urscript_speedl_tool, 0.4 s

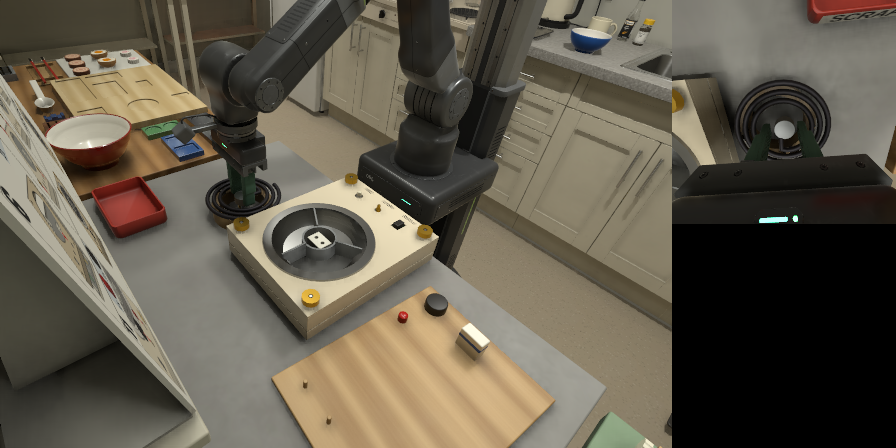R -142 446 600, 0 100 0, -64 0 77, 37. Base. Camera 1345, 5 65 76, 100 -8 0

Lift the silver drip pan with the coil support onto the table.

speedl(in_tool([-0.001, -0.009, -0.107, 0.00, 0.00, 0.00]), a=5)
rq_move(170)
set_base([0.000, 0.000, 0.000])
